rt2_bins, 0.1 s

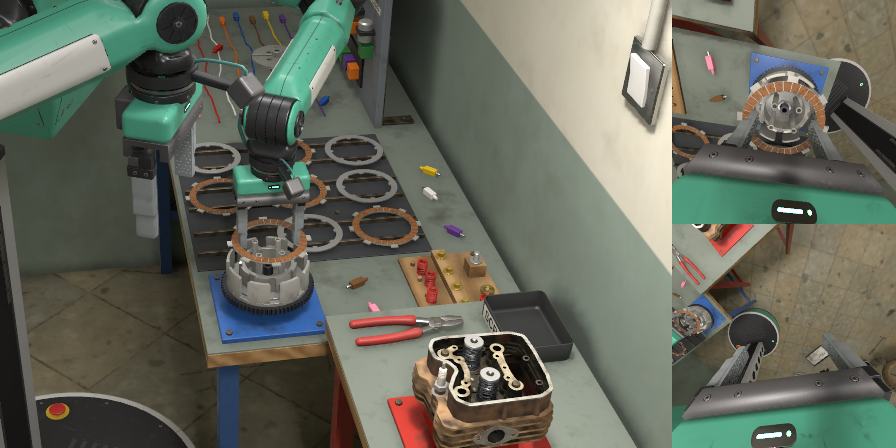R 394 -424 502, 0 0 -100, 0 -100 0, 110. L 394 40 135, 0 -1 -100, -91 -41 0, 73. Base. Camera 728 -1354 1138, -14 82 -56, 98 20 5

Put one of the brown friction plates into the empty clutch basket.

0 128 128 128 128 128 128 0 127 128 124 128 128 128 80 128 128 128
